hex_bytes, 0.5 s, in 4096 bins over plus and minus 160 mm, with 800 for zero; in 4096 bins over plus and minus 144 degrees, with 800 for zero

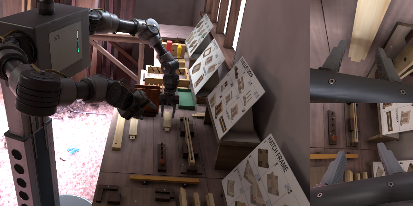R 15 630 1062, 53 62 58, 70 -71 11, 56. L 144 958 1591, -2 94 -34, 100 0 -4, 53. Base. Camera 1015, 3 49 87, 100 -7 0

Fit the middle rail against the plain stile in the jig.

8008008008008008007C88487FB98E800800800857800800800
